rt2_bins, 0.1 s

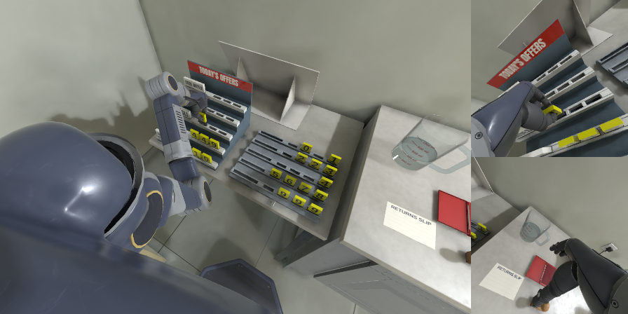R 516 -338 1119, 0 0 -100, 100 0 0, 96, tips 15 -12 123, 21 106 124, 4 106 125, -13 107 122, -28 104 102. L 499 446 929, 4 0 -100, -99 -10 -4, 0, tips 15 -37 124, 16 -57 126, 6 -45 63, -10 -42 56, -22 -41 51. Base. Head 32 56. Camera 94 38 1470, 48 30 -83, 53 -85 0

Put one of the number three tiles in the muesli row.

0 128 128 128 128 128 128 0 128 128 128 128 128 128 128 128 128 128 128 128 128 128 128 128 128 125 128 128 128 255 128 128 128 128 128 128 128 128 128 128 128 128 128 128 128 128 128 128 128 128
